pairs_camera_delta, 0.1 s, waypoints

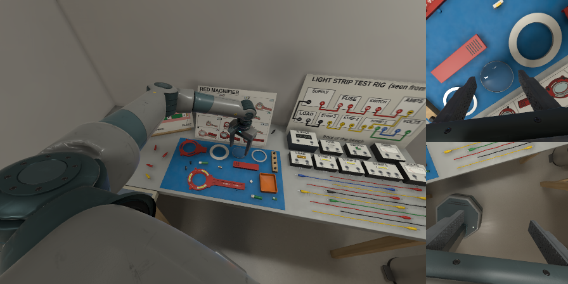R 573 193 260, 0 64 77, 84 42 -35, 128. L 139 35 889, 0 65 76, -78 -48 41, 83. Base. Head 33 50. Camera 755, 0 -64 -77

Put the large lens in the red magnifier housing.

R: position x=+0 y=+0 z=+0 rotation rx=+0.1 ry=+0.0 rz=+0.0 | L: position x=+6 y=+4 z=+11 rotation rx=+0.5 ry=+0.2 rz=-0.1 | base forward=+0 left=+0 turn_left=+0.0 | head pan=-0.1 tilt=+0.0
